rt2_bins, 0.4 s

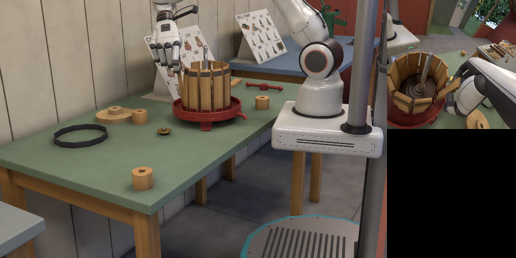R 558 -10 933, -13 -2 -99, -28 96 2, 17, tips 24 40 154, 24 92 156, 9 64 90, -15 60 80, -32 59 73. Base. Camera -25 1487 1302, 31 -89 -34, -95 -32 -3

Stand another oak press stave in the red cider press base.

0 127 128 125 128 129 128 251 128 128 128 128 128 128 128 128 128 128 128 128 128 128 128 128 128 128
